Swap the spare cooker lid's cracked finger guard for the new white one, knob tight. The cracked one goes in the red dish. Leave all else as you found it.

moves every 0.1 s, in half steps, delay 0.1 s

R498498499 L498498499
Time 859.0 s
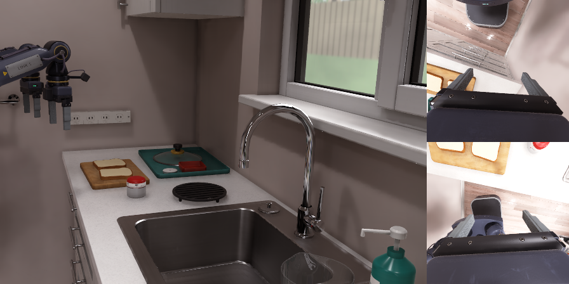C512 R378572622500600500562500421110e319539577 L327576697500600500438500579110e256543678

R498500499 L498500499
hold
Re499490494 Le497490500
Re499482492 Le494482501
Re497478490 Le493478500
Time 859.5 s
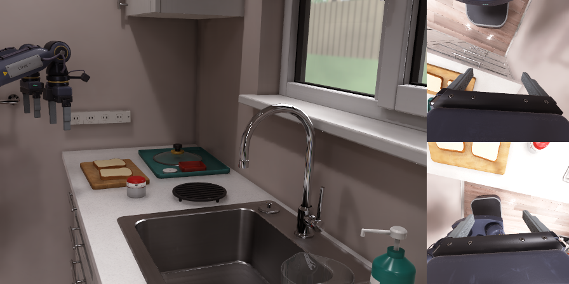C512 R378572622500600500562500421110e319539577 L327576697500600500438500579110e256543678

Re497478490 Le493478500
Re498474489 Le492474501
R498500499e498470489 Le492470501
Re498466489 L498500499e492466501
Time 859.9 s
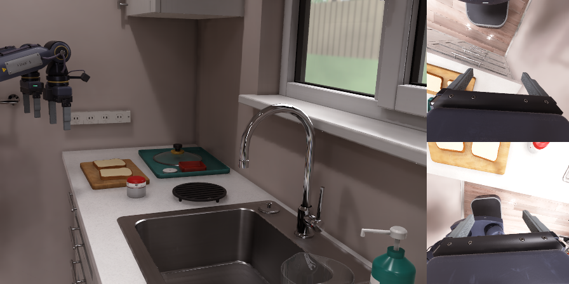C512 R378572622500600500562500421110e319533575 L327576697500600500438500579110e254537678

Re498464489 Le492464501
Re500462490 Le493462500
Re500460490 Le494460501
Re500458490 Le494458501
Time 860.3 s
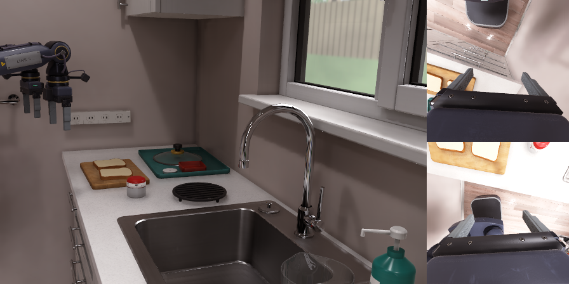C512 R378572622500600500562500421110e319526573 L327577697500600500438500579110e253530678

Re500458493 Le494458501
Re502458494 Le496458502
Re501458496 Le499458502
Re501458498 Le499458502
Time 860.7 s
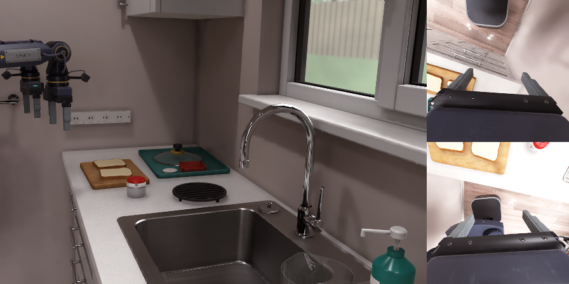C512 R378572622500600500562500421110e319517571 L327577697500600500438500579110e251521678

Re500458500 Le500460503
Re502458501 Le500460503
Re500458503 Le503458502
Re501458506 Le503458502
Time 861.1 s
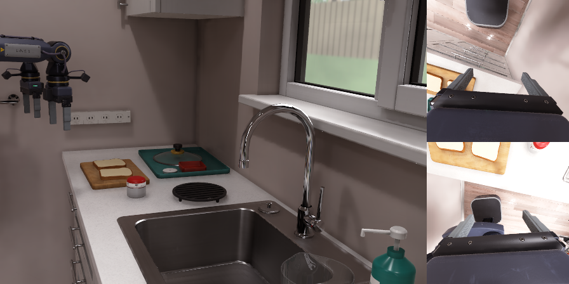C512 R378572622500600500562500421110e319508571 L328577697500600500438500579110e252512679

Re500458507 Le505460503
Re500458510 Le506460502
Re502458511 Le508460503
R498498499e502464511 Le508466503
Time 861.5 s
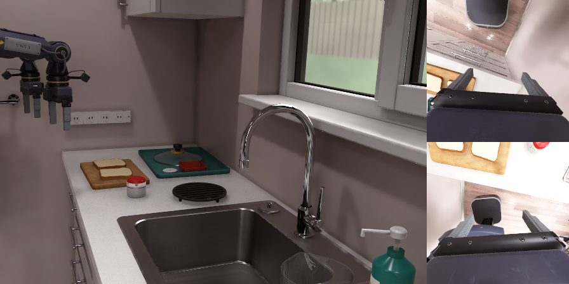C512 R378572622500600500562500421110e319499572 L327577697500600500438500579110e253503679

Re500472510 L498498499e506472502
Re500478507 Le504480501
R498496499e501482506 Le503482502
Re501486506 L498496499
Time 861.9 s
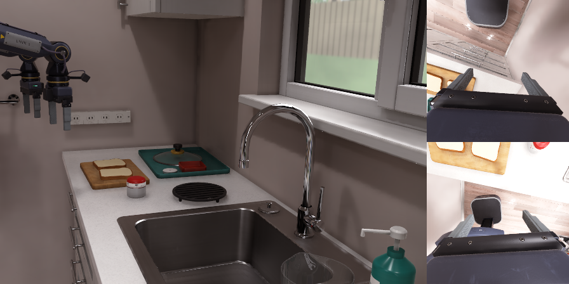C512 R378572622500600500562500421110e319492574 L327577697500600500438500579110e254497680

hold
hold
hold
hold
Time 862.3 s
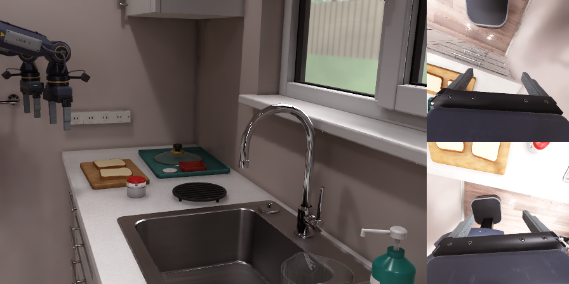C512 R378572622500600500562500421110e319491575 L327576697500600500438500579110e254495680

B501500499
B510502493
B526504483
B540506473
R507502504 B549507466
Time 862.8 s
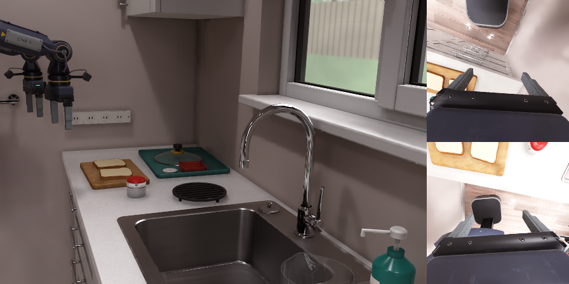C512 R382571623500600500559500419110e325491580 L335576700500600500441500581110e265495688

B551507465
B548506467
L498498496 B535505476
B519503487
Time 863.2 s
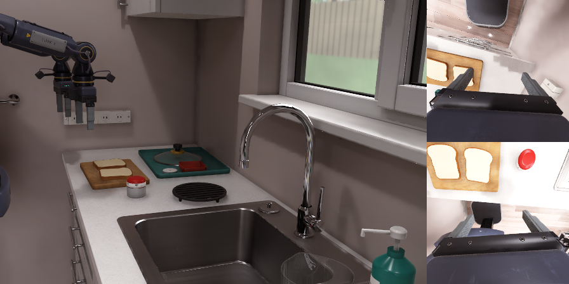C512 R399572627500600500551500414110e334491587 L358577708500600500449500586110e283495700

hold
B501500499
hold
B503500498
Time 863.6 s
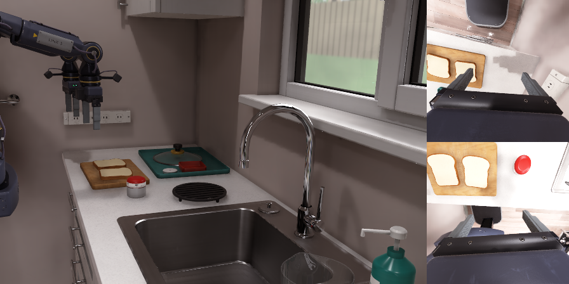C512 R401571626500600500549500413110e337490588 L363576708500600500451500587110e288495703

B504501497
B505501497
B505501497
B506501496
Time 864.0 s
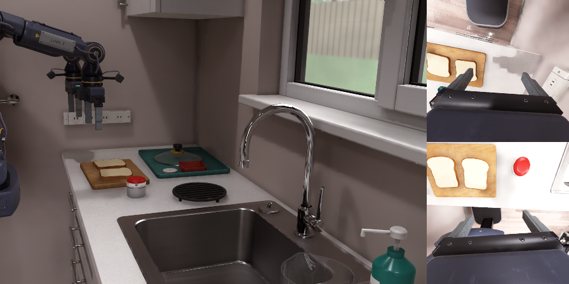C512 R403572627500600500549500413110e338491590 L365576709500600500451500587110e290495704

B507501495
B508501494
B509501494
B509502494
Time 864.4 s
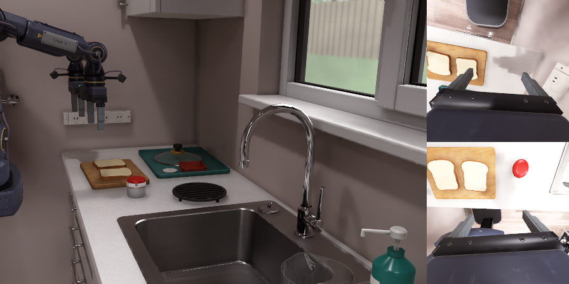C512 R406572627500600500548500412110e340491591 L369576710500600500453500588110e294495705

B509502494
B509502493
B510501493
B511501493
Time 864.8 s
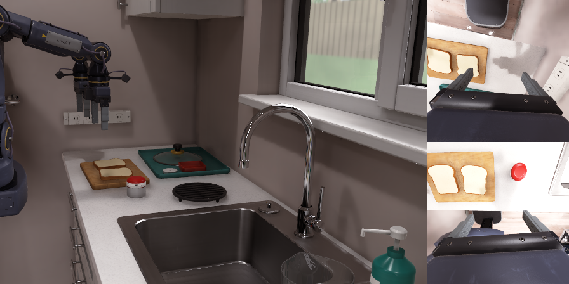C512 R409572628500600500546500411110e342491592 L373576711500600500454500589110e298495708

B511502493
B511502492
B511502492
B511502492
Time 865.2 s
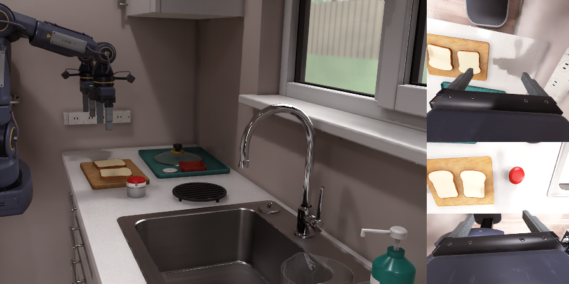C512 R412572628500600500544500410110e345491594 L379576712500600500456500590110e304495711

B511502493
B511501493
B510501493
B509502493
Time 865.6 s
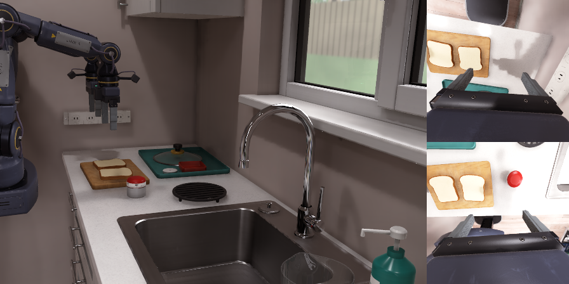C512 R416572628500600500542500409110e349491596 L384576713500600500458500591110e309495713

B509502494
B509502494
B508501494
B507501495
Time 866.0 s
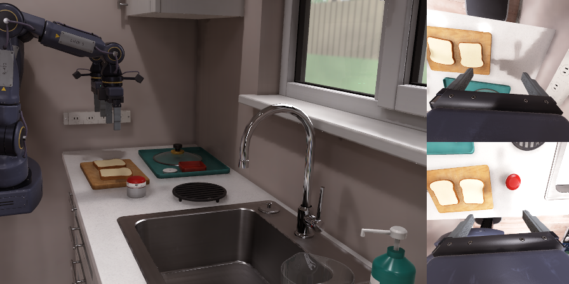C512 R419572628500600500540500408110e351491597 L389576714500600500460500592110e314495716

B507501496
B506501496
B505501496
B504501497
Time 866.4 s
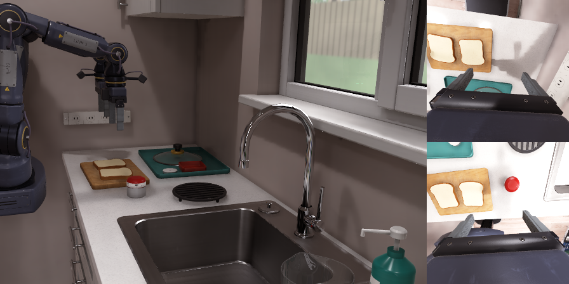C512 R422572628500600500539500408110e353491598 L393576714500600500461500592110e318495717

B504501498
B503500498
hold
hold
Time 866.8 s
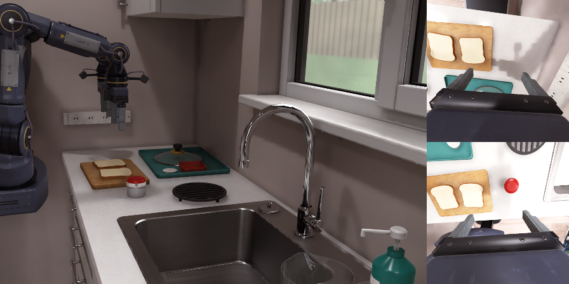C512 R423572628500600500538500408110e354491599 L395576714500600500462500592110e320495718

hold
hold
hold
hold
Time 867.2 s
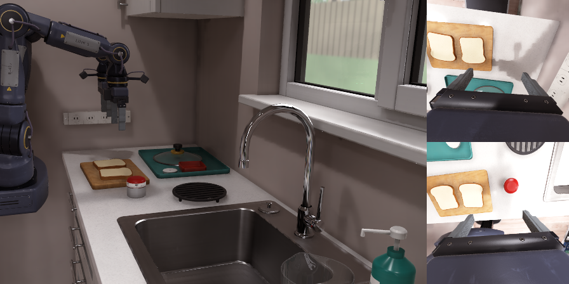C512 R423572628500600500538500408110e354491599 L395576714500600500462500592110e320495718

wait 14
R501502504500498500460 L504500501500506500460
R503506514503494499460 L512504502501518498460
R514518537507486498460 L533514508501542498460
R522528557511476500460 L552522515503566497500
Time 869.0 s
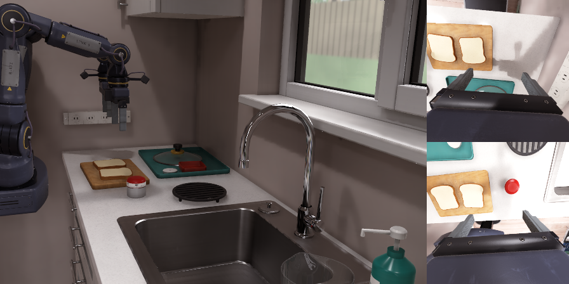C512 R424572630500600501540501408104e355491600 L396577714500600500467500595110e321495718

R531538573513470498460 L572530519503588497462
R534542582516466497460 L580532520505600498500
R536544588517464495460 L585534522508608496500
R536544589517464493460 L588534521508610496500
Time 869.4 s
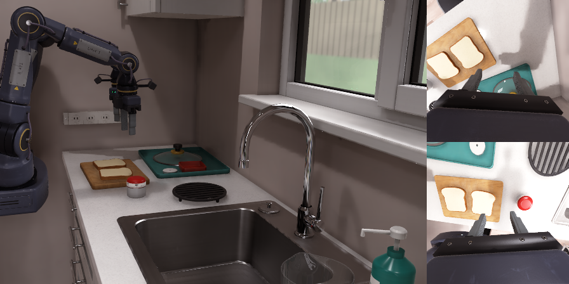C512 R430580644499600509558508419047e363493611 L410583718502600502526498596070e335500720

R536544589518464492468 L588536521507610498500
R536544589518464492500e551530546 L585536522509608499500
R536542588518466492500e553534547 L585534522510608497500
R535542587519466490500 L585532522510608497500
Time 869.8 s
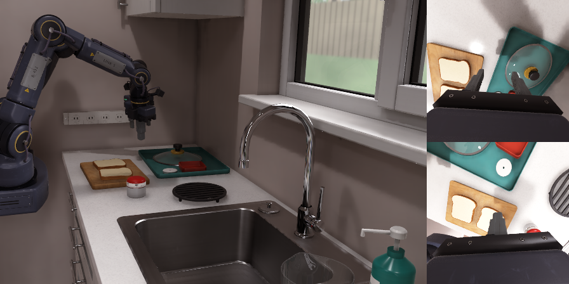C512 R438590663500598521577514438000e374498621 L429591723505600504588494548062e351511725

R536542589519464488500 L586534520511610500500
R536542588517466487500 L584534520513606500500
R536542588516466486500 L584534520515606501500
R536542588516466485500 L582532521515602501500
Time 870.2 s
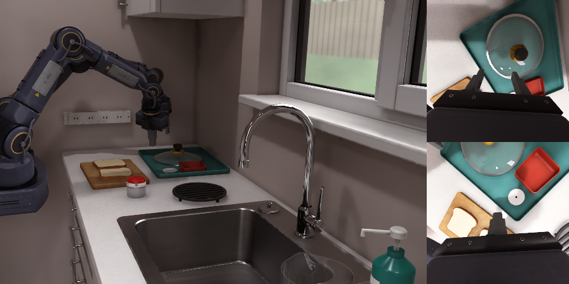C512 R446600682500594533591514461000e385507629 L448598728509599505595493471062e365525728

R535540585518468485500 L566526517513584500500
R533540586518470485500 L549518511509564499500
R532536577516472485500 L528510506506536500500
R526530569514476486500 L510502502503516499500
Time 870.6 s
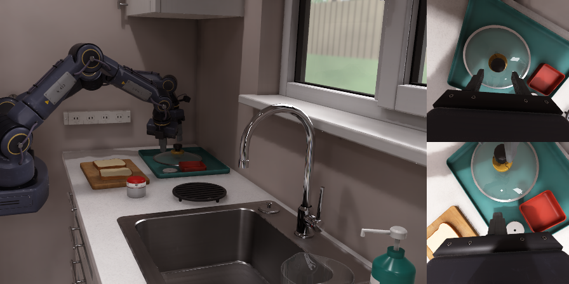C512 R454609701499590544599508485000e397519635 L463604732511599507560499420062e377541724

R518518545510484489500 L501498498
R508508524505490493500
R502500507
L498498499
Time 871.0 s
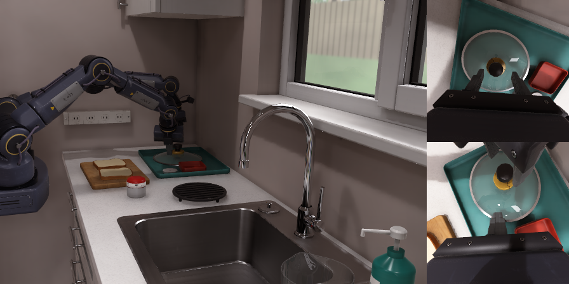C512 R458614711500587550600501499000e403527639 L464605733512599507554500416062e378543724

R498498499503500499500
Re498504506
hold
hold
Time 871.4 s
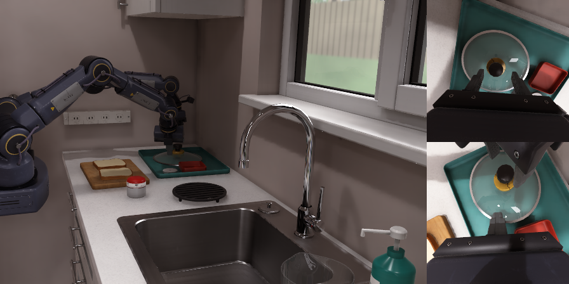C512 R458614711500586550600500500000e402527639 L465605733512599507554500416062e379543724

hold
hold
R498498499
hold
R496496499 L495496496
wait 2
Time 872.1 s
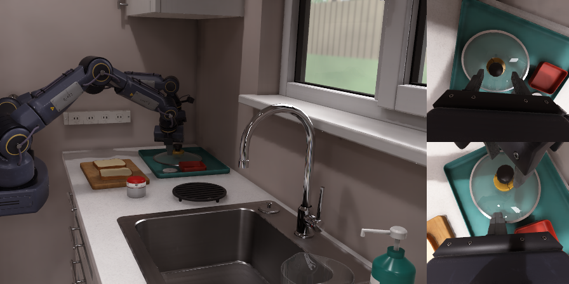C512 R458614712500586550600500500000e402527640 L464605732512599507554500416062e378543724

hold
L498504499500500500494
L497512501
L497522503
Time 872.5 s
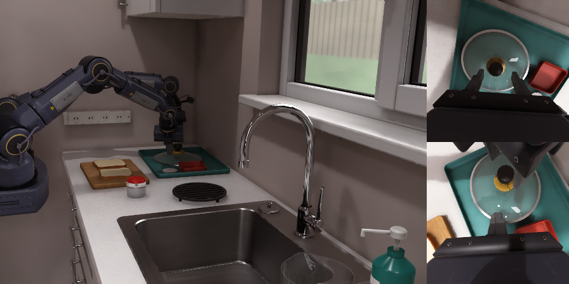C512 R458614711500586550600500500000e402527640 L464606733512599507554500416062e378543724

L498532506
L500536506
L500536506
L499524502
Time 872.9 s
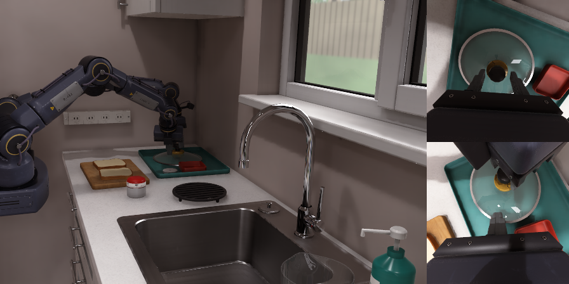C512 R458614712500586550600500500000e402527640 L465613734512599507554500416056e379546725

L498512499
L498502499
hold
hold
hold
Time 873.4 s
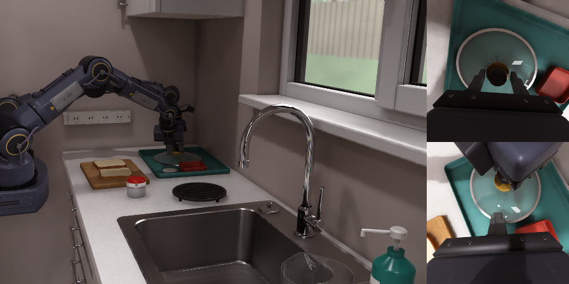C512 R458614711500586550600500500000e402527640 L465615734512599507554500416056e379547725

hold
L496498499500500500460
L496498499500500500460
L498498499500500500460
L498498499502500501460
L498498499502500501463
hold
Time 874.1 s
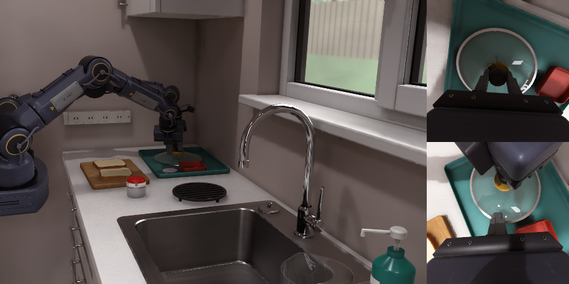C512 R458614712500586550600500500000e402527640 L465615735512599507554500416036e380547725

hold
L496498499
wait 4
L494498498
L492498497499500502500
L487498495498500506500
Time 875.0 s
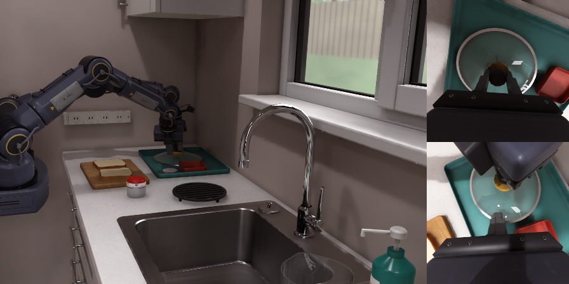C512 R458614712500586550600500500000e402527640 L465615734512599507554500416036e379547725

L479498493495502509500
R498500499 L473498492494502511500
R496506499 L469498491493500512500
R496516501 L473498492493500512500
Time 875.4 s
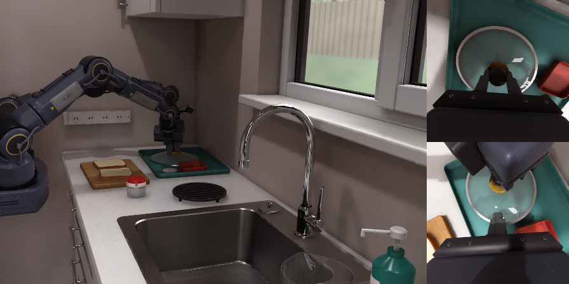C512 R458614712500586550600500500000e402527640 L461615733507600504553499415036e379547726

R496524501 L477498492494500511500
R496528501 L483498494497500508500
R494528500 L489498496
R494522500
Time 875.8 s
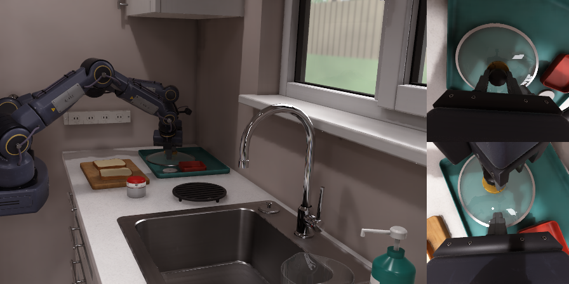C512 R457620712500586550600500500000e403529640 L457615732501600500554499416036e379547727

R497510501
R498506499
hold
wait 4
L496498499501484503500
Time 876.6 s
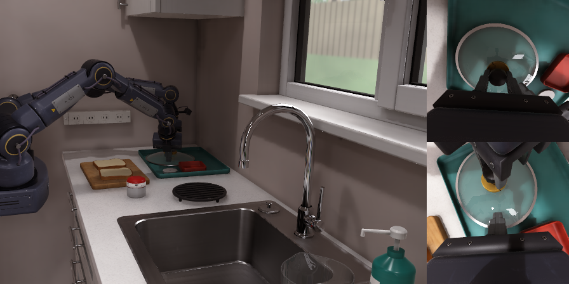C512 R457621712500586551600500500000e404530641 L457615732501600500554499416036e379547727

L496498499501464503500
L496498499502432501500
L496498499502404501500
L496498499500392500500
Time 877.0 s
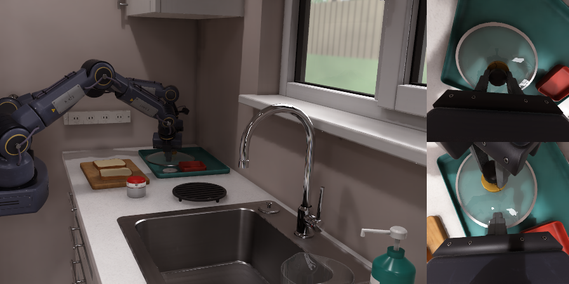C512 R457621712500586551600500500000e404530641 L457615732500600500574499433036e379547726

L496498499499388502500
L496498499499388502500
L496498499499388502500
L497498497499388502500
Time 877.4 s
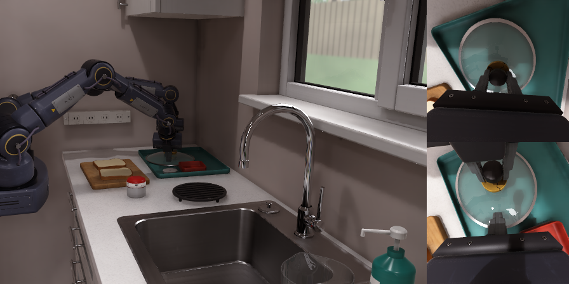C512 R457621712500586551600500500000e404531641 L457615732501600500600499508036e379545724

L497498497499386502500
L497498497499386502500
L498498499499386502500
L498498499499386502500
